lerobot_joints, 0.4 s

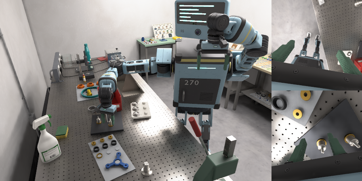R joints 72 86 -65 93 -93 82 16, 388 -577 77, 4 -1 -100, -16 -99 1, 56. L joints 141 2 -84 56 -61 115 -116, 432 2 478, 0 0 -100, 0 -100 0, 110. Torso joints 494. Base. Camera 1373 -177 833, -87 -18 -46, -18 98 -5
{"right_j1.pos": 71.8, "right_j2.pos": 85.9, "right_j3.pos": -65.2, "right_j4.pos": 93.2, "right_j5.pos": -93.5, "right_j6.pos": 81.5, "right_j7.pos": 16.4, "right_grip.pos": 50, "left_j1.pos": 140.7, "left_j2.pos": 1.9, "left_j3.pos": -83.5, "left_j4.pos": 56.5, "left_j5.pos": -60.6, "left_j6.pos": 115.2, "left_j7.pos": -116.4, "left_grip.pos": 100, "t1.pos": 493.8, "forward.pos": 0.0, "left.pos": 0.0, "turn_left.pos": 0.0}

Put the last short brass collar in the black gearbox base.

{"right_j1.pos": 74.6, "right_j2.pos": 72.4, "right_j3.pos": -62.4, "right_j4.pos": 79.1, "right_j5.pos": -101.0, "right_j6.pos": 79.7, "right_j7.pos": 14.3, "right_grip.pos": 57, "left_j1.pos": 140.7, "left_j2.pos": 2.0, "left_j3.pos": -83.5, "left_j4.pos": 56.5, "left_j5.pos": -60.5, "left_j6.pos": 115.2, "left_j7.pos": -116.4, "left_grip.pos": 100, "t1.pos": 493.7, "forward.pos": 0.0, "left.pos": -0.1, "turn_left.pos": 0.0}
